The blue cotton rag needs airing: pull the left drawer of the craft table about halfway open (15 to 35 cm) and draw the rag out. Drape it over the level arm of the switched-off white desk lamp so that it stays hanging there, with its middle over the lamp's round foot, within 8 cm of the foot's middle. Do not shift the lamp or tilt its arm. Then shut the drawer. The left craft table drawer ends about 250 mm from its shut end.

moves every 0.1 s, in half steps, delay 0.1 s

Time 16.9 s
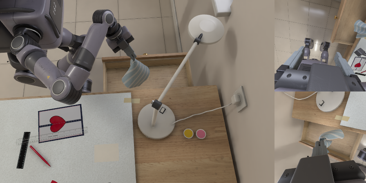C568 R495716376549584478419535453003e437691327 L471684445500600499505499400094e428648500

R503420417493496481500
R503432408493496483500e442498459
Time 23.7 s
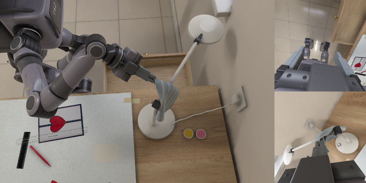C568 R511682333578559479445549432003e418690314 L471684445500600499505499400094e428648500

R481572513504500515500
R495574503504500515500
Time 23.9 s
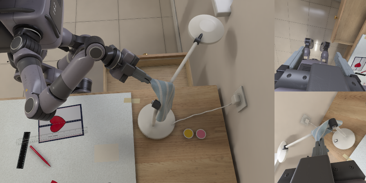C568 R508689335575563481443547433003e416692313 L471684445500600499505499400094e428648500

R505574497504498515500
R514566490504498515500e502508499
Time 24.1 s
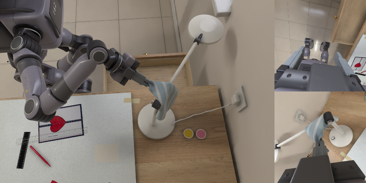C568 R508697335571568482440544433003e416694312 L471684445500600499505499400094e428648500

R517554487503500512500e502498501
R513532493e502498501
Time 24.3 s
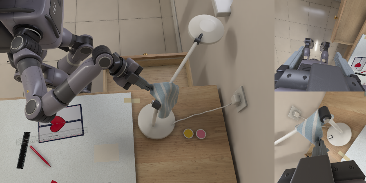C568 R510703334567572483438542434003e416695312 L471684445500600499505499400094e428648500

R503510497501500502500e502500501
R500500500e504504501
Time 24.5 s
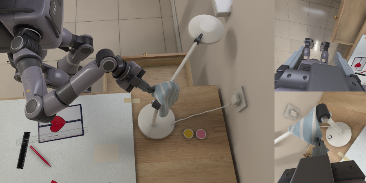C568 R511706333566573483438542434003e416695312 L471684445500600499505499400094e428648500

Re502498501
hold
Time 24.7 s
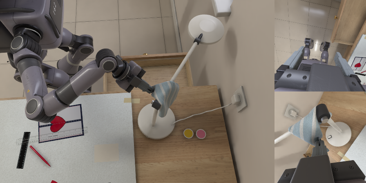C568 R511706333566573483437541434003e416695312 L471684445500600499505499400094e428648500

hold
hold
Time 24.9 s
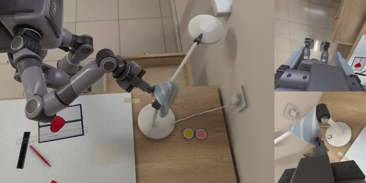C568 R511706334566573483437541434003e416695312 L471684445500600499505499400094e428649500

hold
hold
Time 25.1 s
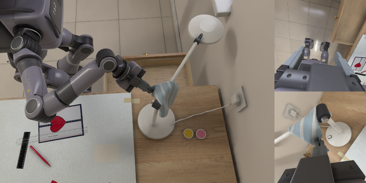C568 R511706334566573483437541434003e416695312 L471684445500600499505499400094e428649500

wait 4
R500500500500500500538
hold
hold
hold
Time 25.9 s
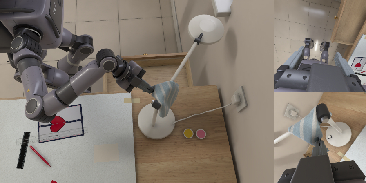C568 R511706334566573483437541434003e416695312 L471684445500600499505499400094e428649500

hold
hold
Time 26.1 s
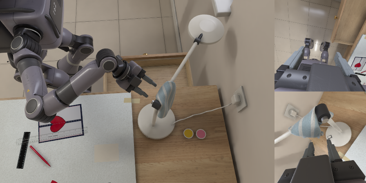C568 R511706334566573483437541434041e416695312 L471684445500600499505499400094e428649500

R497508513501500504500
R492524539503500510500
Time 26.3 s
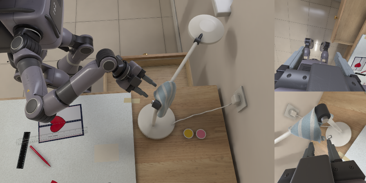C568 R511706334566573483437541434041e416695312 L471684445500600499505499400094e428649500

R489540567504498515500
R486550587505498519500
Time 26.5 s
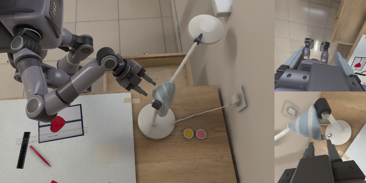C568 R510708337564575484436540434041e417695313 L471684445500600499505499400094e428649500

R484554595504500522500
R482554598502500522500
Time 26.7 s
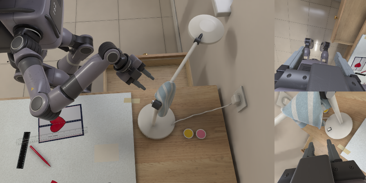C568 R509713346559580486434537434041e421694315 L471684445500600499505499400094e428649500

R480554596501500520500
R481554594501502520500
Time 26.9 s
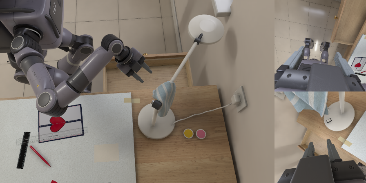C568 R507719356552584486431532435041e427694318 L471684445500600499505499400094e428649500

R481554594499502519500
R481554594495502520500
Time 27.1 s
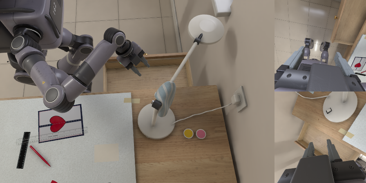C568 R506723364548587486429528435041e433694322 L471684445500600499505499400094e428649500

R481554592492504519496
R483556591491504515500
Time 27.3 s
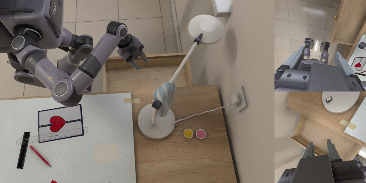C568 R503731376539590484426520435041e439694328 L471684445500600499505499400094e428649500

R484558589489504513485e558502578
R484560587487504512500
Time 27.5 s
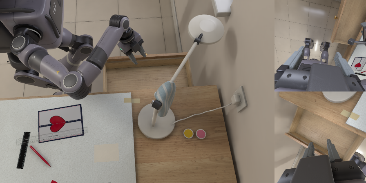C568 R501736386534592480424514436041e446694336 L471684445500600499505499400094e428649500

R485560585484504510473
R484564581484504508500
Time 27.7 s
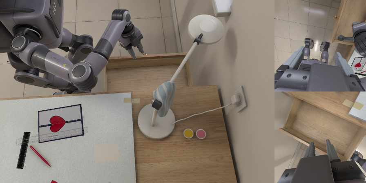C568 R500743395529592475423507437025e452694345 L471684445500600499505499400094e428648500

R485568576481502505487
R484572574478502502500
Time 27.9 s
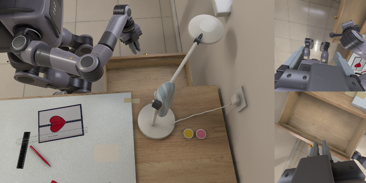C568 R498749404526591468422501438014e456697355 L471684445500600499505499400094e428648500

R487574568477502500500
R487580561477500498500
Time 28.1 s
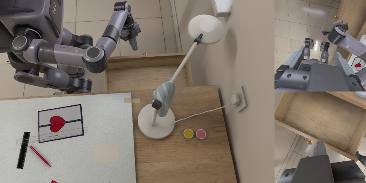C568 R497757412524589461421495439000e460700366 L471684445500600499505499400094e428648500

R487588551474498496500
R486592541472498495500
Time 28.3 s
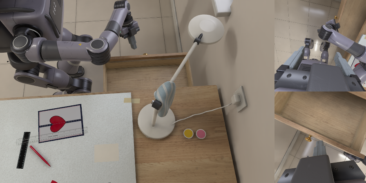C568 R495766419525585453421490440000e461705377 L471684445500600499505499400094e428648500

R487586528474498494500
R489572520478498493500
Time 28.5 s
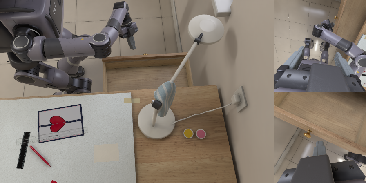C568 R494775423526579444421484441000e461711388 L471684445500600499505499400094e428648500

R493548512484498496500
R497522505
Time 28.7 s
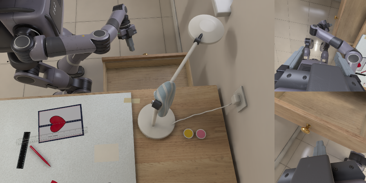C568 R493783425528573437421481442000e459717396 L471684445500600499505499400094e428648500

R500504500
hold
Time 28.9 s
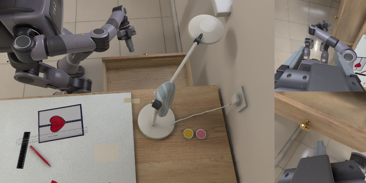C568 R492786426529570435421479443000e458719398 L471684445500600499505499400094e428648500

hold
R503500470500502500500
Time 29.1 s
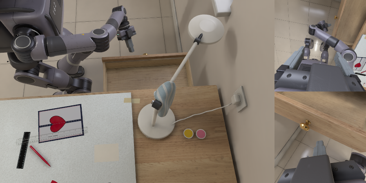C568 R492786426529571435421480442000e458719398 L471684445500600499505499400094e428648500

R503500439
R505500416498502501500
